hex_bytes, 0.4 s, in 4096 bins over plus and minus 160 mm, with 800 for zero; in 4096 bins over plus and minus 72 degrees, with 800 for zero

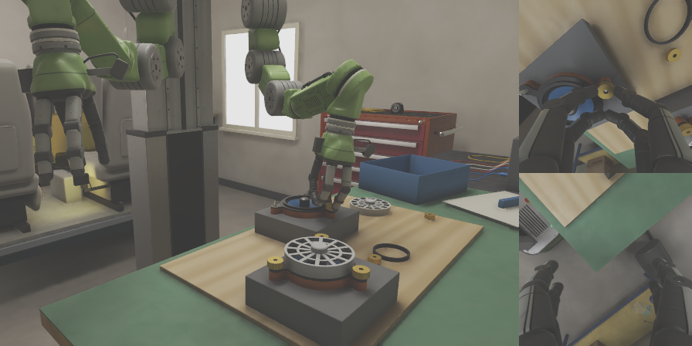R -256 116 536, 13 99 -9, 17 -11 -98, 126, tips 18 -74 147, 18 74 147, -18 74 147, -18 -74 147. L 143 252 793, -16 99 -4, 23 0 -97, 19, tips 19 17 147, 18 -17 147, -18 -7 143, -18 6 143. Base. Camera 351, 0 23 97, 100 -1 0

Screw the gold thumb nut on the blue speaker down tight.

80080080080080080000080080080080080080080080080080080080081D8657E177E8014F2CE280184D80F80079C8108007CE809800842804800800800
